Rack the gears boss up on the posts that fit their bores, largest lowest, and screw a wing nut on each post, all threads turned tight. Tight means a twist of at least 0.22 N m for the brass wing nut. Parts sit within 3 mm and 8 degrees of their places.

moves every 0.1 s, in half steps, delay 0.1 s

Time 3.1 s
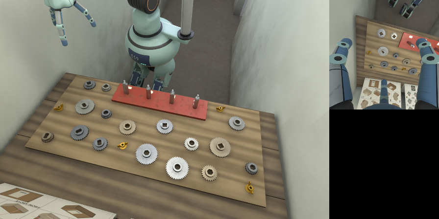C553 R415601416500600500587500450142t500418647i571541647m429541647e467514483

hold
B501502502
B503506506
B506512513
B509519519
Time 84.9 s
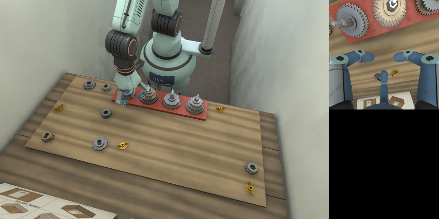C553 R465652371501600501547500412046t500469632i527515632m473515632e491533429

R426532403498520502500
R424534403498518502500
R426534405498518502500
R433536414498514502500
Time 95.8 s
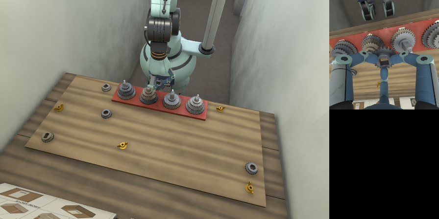C553 R504649392499600500556501417028t500476632i520512632m482510632e501525455

R556512484500508498500
R529510491
hold
hold
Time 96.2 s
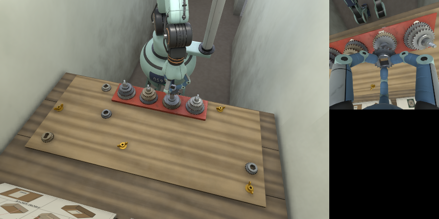C553 R512651390499600500553501415028t500476632i520512632m482510632e501526451

hold
R496506498498494498500
R494514495498490498500
R494522497500492500500
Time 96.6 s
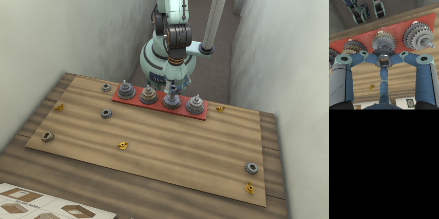C553 R512652390500600500555500417028t500476632i520512632m482510632e501526450

R498528498
R500532500
R502540500t500514492m518489485
R500554500
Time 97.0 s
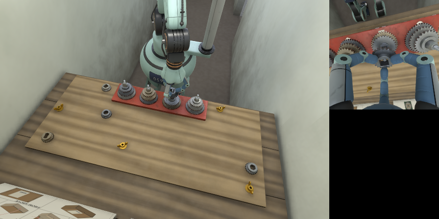C553 R511656390500600500557500418029t500477631i520512631m483511632e502527444

R496552496
R496536496m515491490
Ri477490484
R498504498
